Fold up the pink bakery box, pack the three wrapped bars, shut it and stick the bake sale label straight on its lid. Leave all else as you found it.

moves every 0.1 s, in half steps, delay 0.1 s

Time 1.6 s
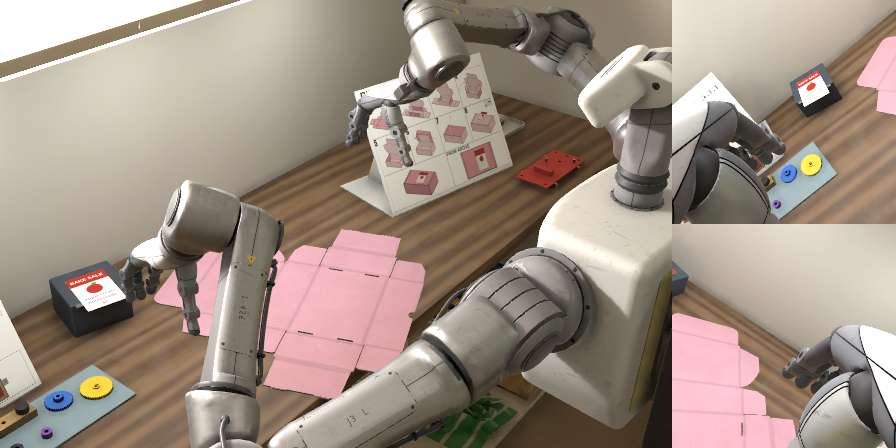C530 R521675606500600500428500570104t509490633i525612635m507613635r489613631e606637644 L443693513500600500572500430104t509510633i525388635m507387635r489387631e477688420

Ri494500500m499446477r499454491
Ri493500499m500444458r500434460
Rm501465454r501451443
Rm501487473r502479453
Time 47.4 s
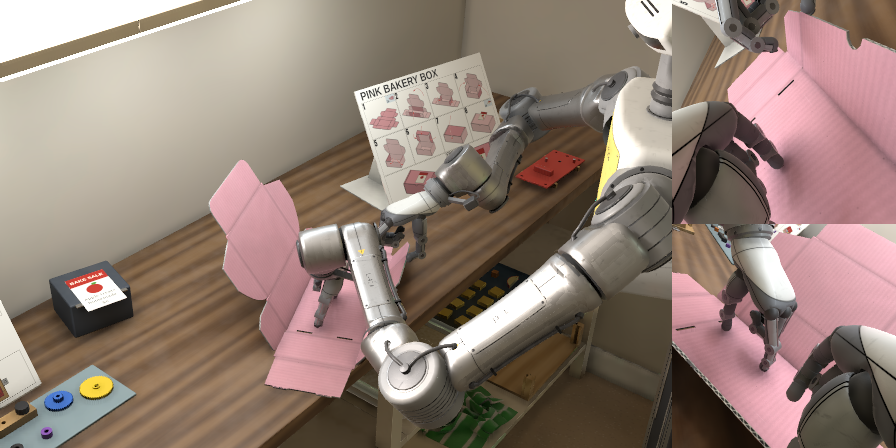C530 R532747629483597483403480486028t515521621i516583624m507547580r489544572e612707717 L500759604487599505475501403054t511497634i517401635m507453580r490456571e535718500

R438484515499500511500t501507499 Lt500497500
R443496508498504510500t501504500e478502490
R449506500500508508500t500502500e475514482
R453518499t500501500e478520479
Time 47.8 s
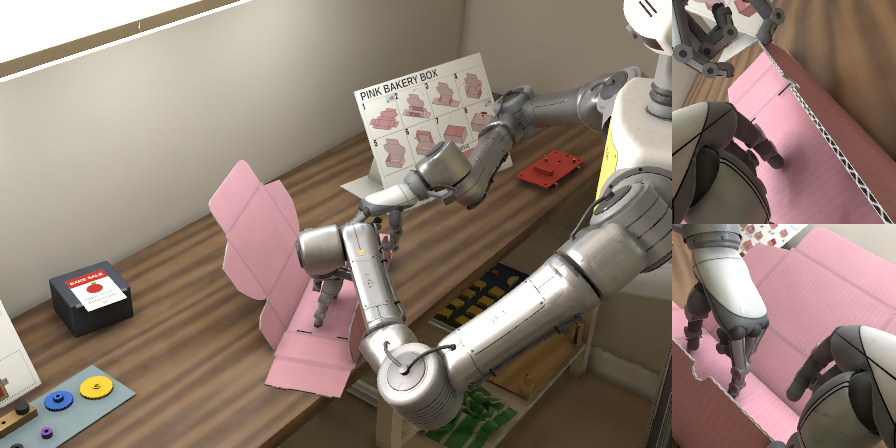C530 R520744632477595482404474488023t516526621i516583624m507547580r489544572e608705717 L500759604487599505475501403054t511497633i517401635m507453580r490456571e535719500

R457524503t500500501 L504526496
R464526508t500499501 Li503506501
R473524506t499498501 Lt500497501
R481520503t499497501
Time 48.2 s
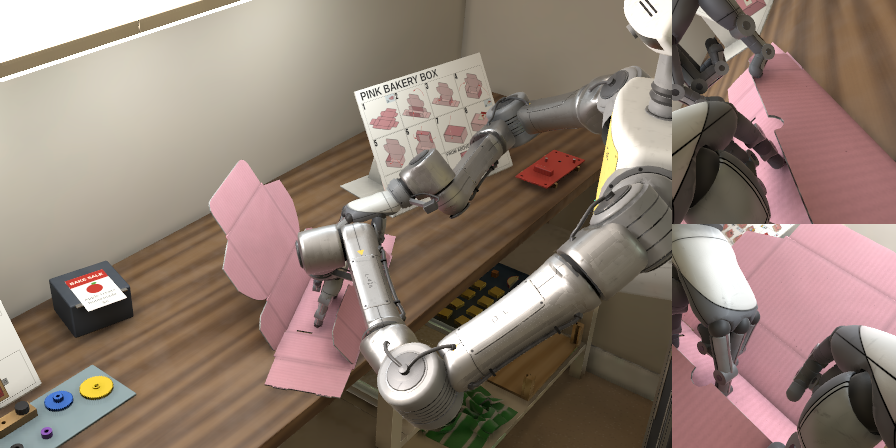C530 R511749633475595483404473489024t516525621i516583624m507547580r489544572e605708713 L500759604487599505475501403054t511497633i517401635m507453580r490456571e535718500

R490514504t499497501
R493512504t499497502
Lt500496500
Rt499497502
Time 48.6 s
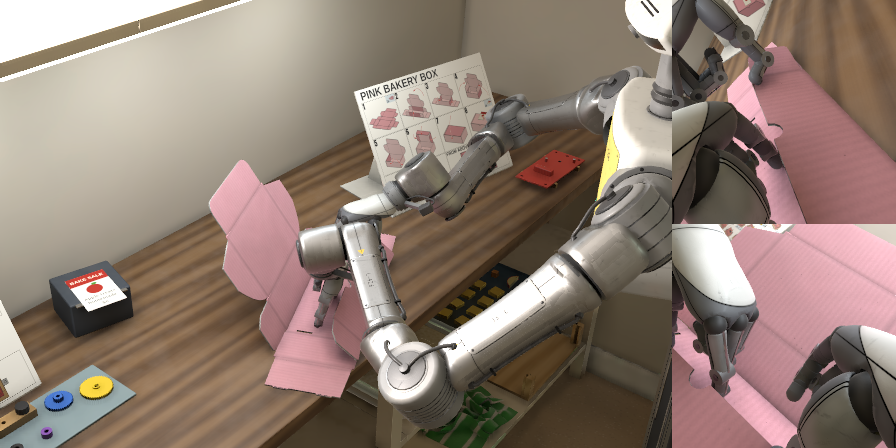C530 R510750633475595483404473490027t515522620i516583624m507547580r489544572e604709712 L500759604487599505475501403054t511497634i517401635m507453580r490456571e535718500

Rt499497503
hold
R508502503500504497500t498493507i500503503
R527490503500512492500t497486511i500506506
R544482507501518486500t496481511i500509509
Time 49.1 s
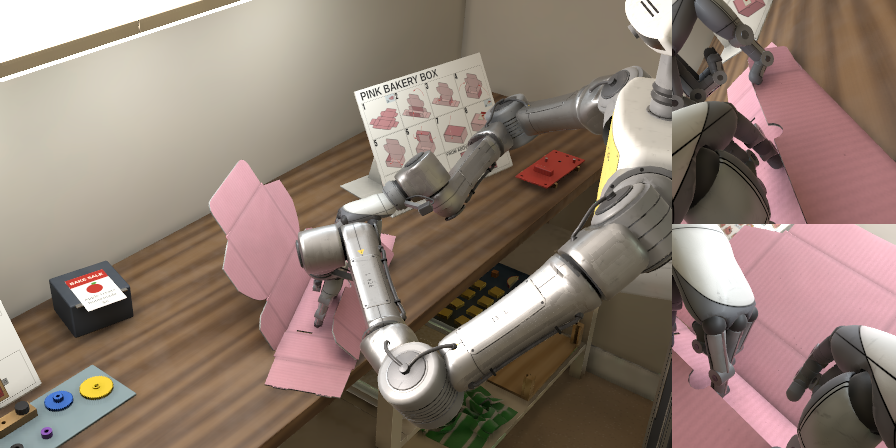C530 R510749633476596483404474491028t515521622i516584625m507547580r489544572e604709712 L500759604487599505475501403054t511497634i517401635m507453580r490456571e535718500

R555476513501522480500t496482507i500510508
R558486531501524477500t498488502e510472520
R558506553500524476500t499492499i500505502e528470528 Li503507501
R547528568497524479500t500498499e542478529
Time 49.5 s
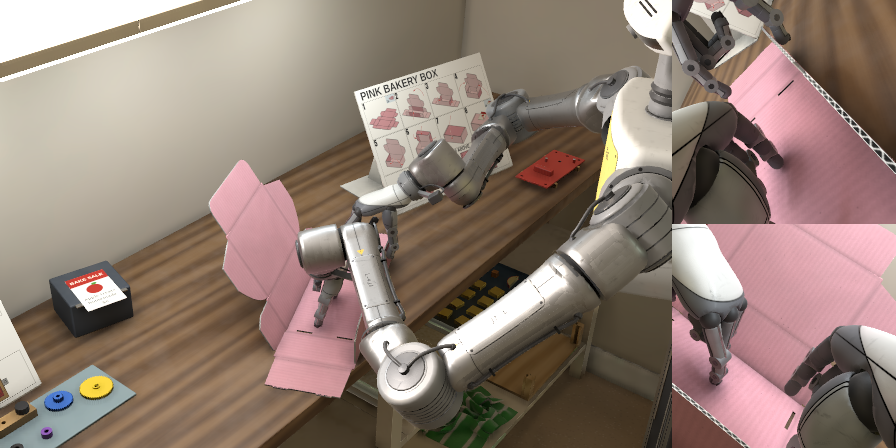C530 R521746637486598486401487506056t510499634i516596635m507547580r489544572e605706715 L500759604487599505475501403054t511497634i517401635m507453580r490456571e535718500

R532544574497526481500t501505500
R495538561499520487500t501507501 Li502507501
R450512537
R424492509 Lt501495501
